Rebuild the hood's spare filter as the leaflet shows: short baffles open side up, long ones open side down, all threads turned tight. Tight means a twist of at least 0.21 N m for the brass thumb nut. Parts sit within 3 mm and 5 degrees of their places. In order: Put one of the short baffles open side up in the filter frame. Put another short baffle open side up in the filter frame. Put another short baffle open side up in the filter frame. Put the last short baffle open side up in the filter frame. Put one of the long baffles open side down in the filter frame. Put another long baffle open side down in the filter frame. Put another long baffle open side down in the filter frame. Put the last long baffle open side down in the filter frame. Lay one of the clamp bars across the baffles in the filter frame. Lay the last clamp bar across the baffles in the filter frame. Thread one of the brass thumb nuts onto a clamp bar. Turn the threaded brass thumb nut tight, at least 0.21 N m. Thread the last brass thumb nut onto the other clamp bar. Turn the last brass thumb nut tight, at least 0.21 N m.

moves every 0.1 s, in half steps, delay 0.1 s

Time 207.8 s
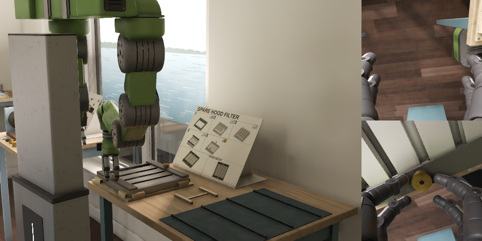C511 R433642680500600500545500411036t519474646i518526647m482525646r482475646e460583607 L384619739500600500549500413126t518574647i518426647m482426647r482574647e402578666

R512498484500382500500
R516498487499382498500
R517500490500380500500
R518500495500380500500
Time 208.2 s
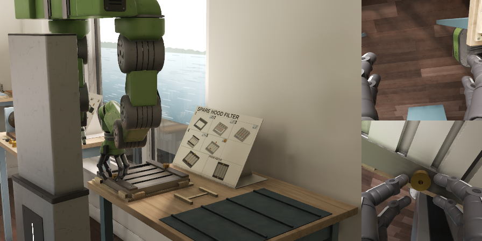C511 R436642677500600500598500478036t519474646i518525647m482525646r482475646e462582604 L384619738500600500549500413126t518574647i518426647m482426647r482574647e402578667

R518498499500380500500
R517498502500382500500
R516498507502382499500
R514498508502388499500
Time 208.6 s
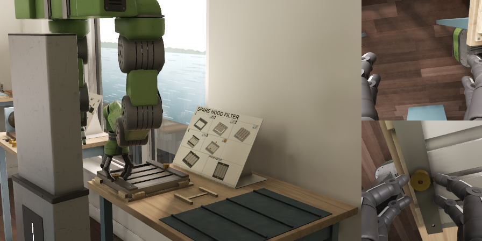C511 R439642678500600500578500562036t519474646i518526647m482525646r482475646e463580605 L384619738500600500549500413126t518574647i518426647m482426647r482574647e402578667

R507498505500430500500
R503498501500474500500
hold
hold
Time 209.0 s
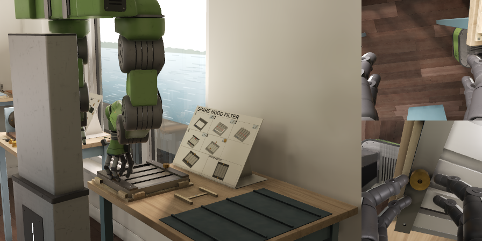C511 R440642680500600500555500584036t519474646i518526647m482525646r482475646e463579605 L384619739500600500549500413126t518574647i518426647m482426647r482574647e402578667

R500500496500508500500t499502500i500496499m500497500r500502500
R497500495500516500500t499507500i500491499m500492500r500508500
R497498495500522500500t500511500i500489499m500489500r500511500
R496498493500534500500t500510500i500495500m500495500r500504500
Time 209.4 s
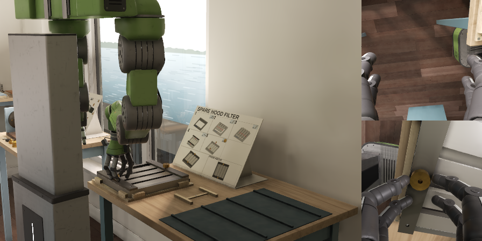C511 R440642679500600500563500578026t518478647i518520646m482520647r482481646e463579605 L384619738500600500549500413126t518574647i518426647m482426647r482574647e402578667

R492500490500566500500t500498500i500501500m500495500r500505500
R488500491500600500500t500505498i500491497m500494498r500506498
R486500492500616500500t500515494i500477491m500481492r500519492
R483500494500618500500t500525489i500467484m500471484r500529484
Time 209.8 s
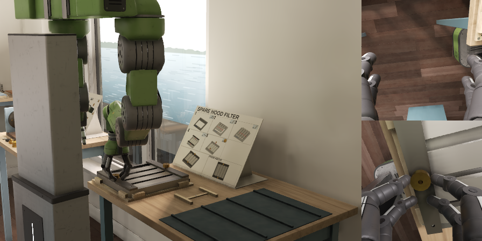C511 R438642678500600500597500523022t518479647i518518646m482511645r482489644e462581604 L384619738500600500549500413126t518574647i518426647m482426647r482574647e402578667

R481498499500618500500t500526488i500467482m500473484r500527484
R483498503500618500500t500526488i500466482m500478487r500522487
R483498507500618500500
R485498511502620499500
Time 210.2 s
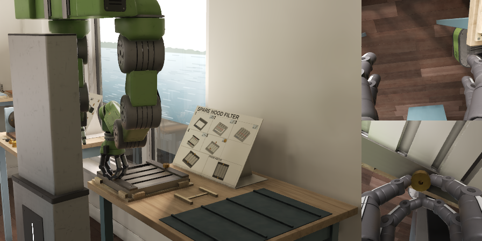C511 R434642678500600500580500440020t518481646i518517646m482505642r482495641e460582606 L384619738500600500549500413126t518574647i518426647m482426647r482574647e402578667

R489498513502618499500r500521488
R493498516501618502500
R496498518501618502500
R501498518500618500500t501524489m500479488
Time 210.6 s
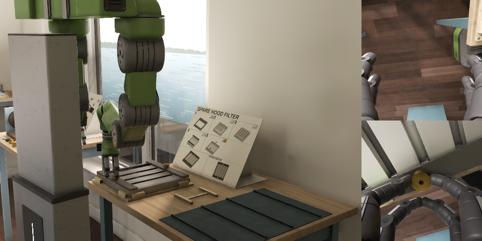C511 R432642682500600500504500400020t518482646i518518646m482505642r482495642e459583609 L384619738500600500549500413126t518574647i518426647m482426647r482574647e402578667

R505498518502618499500t501523490i500466483m500480489r500520489
R509498516502618499500
R512496514503618501500
R516498512501618502500t500522490i500467483m500481489r500519489
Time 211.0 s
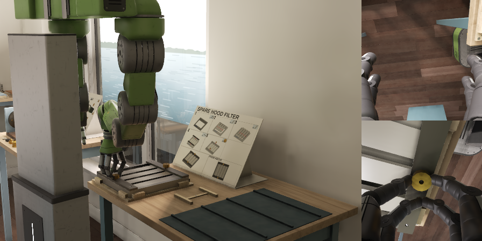C511 R433642685500600500425500434020t518482646i518518646m482505642r482495642e459583612 L384619738500600500549500413126t518574647i518426647m482426647r482574647e402578667

R518498508500618500500i500468484m500481490r500518490
R521498504500618500500t500521490m500482490
R521498500502618499500t500521491i500469485r500517491
R520498496502618499500
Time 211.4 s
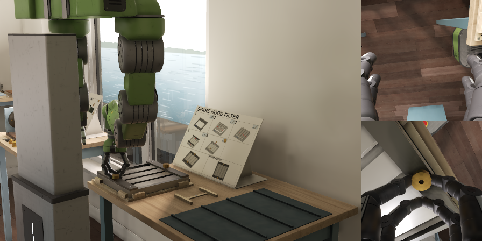C511 R437642686500600500401500516021t518482646i518518646m482505642r482495642e460584612 L384619738500600500549500413126t518574647i518426647m482426647r482574647e402578666

R518498492500618500500
R517498490500610500500
R511498491500570500500t500520491i500470485m500483491
R505498497500526500500
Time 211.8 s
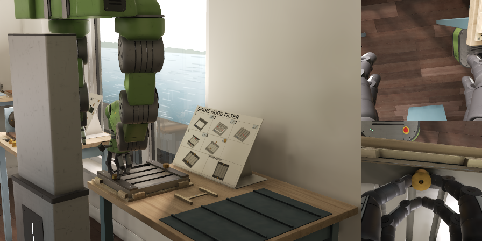C511 R440642684500600500437500578021t518481646i518518646m482505642r482495642e462586611 L384619738500600500549500413126t518574647i518426647m482426647r482574647e402578667

hold
Rm500484491r500516491
R503498498502502499500m500483491
R505498497502514499500
R506498494500528500500
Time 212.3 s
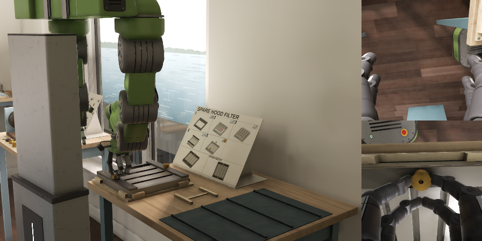C511 R440642684500600500441500581021t518481646i518518646m482505642r482495642e462586610 L384619738500600500549500413126t518574647i518426647m482426647r482574647e402578666

R506498494500542500500
R507498492500550500500
R505498493500536500500
hold
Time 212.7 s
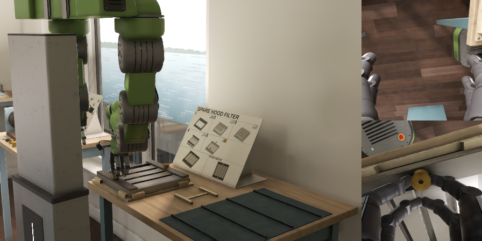C511 R440642683500600500467500594021t517481646i518518646m482505642r482495642e462587609 L384619738500600500549500413126t518574647i518426647m482426647r482574647e402578666

hold
hold
R503498496500514500500
R503498494500530500500
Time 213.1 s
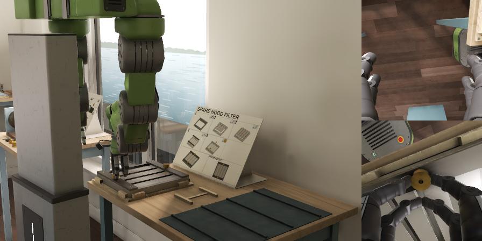C511 R441642683500600500471500596021t517481646i518518646m482505642r482495642e462587609 L384619739500600500549500413126t518574647i518426647m482426647r482574647e402578666

R504498491500546500500t502521491i499470486r500517491
R503498489500552500500i499470485m500483490
R502498492500536500500i498470485
Ri498470486
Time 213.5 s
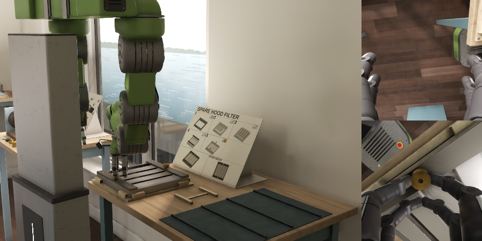C511 R441642682500600500501500600021t517481646i518518646m482505642r482495642e463588608 L384619739500600500549500413126t518574647i518426647m482426647r482574647e402578667

Ri498470486
Ri498470486m500483491
R501498497500504500500i498470485
R500498496500516500500i498470485
R499498494500528500500i498470486
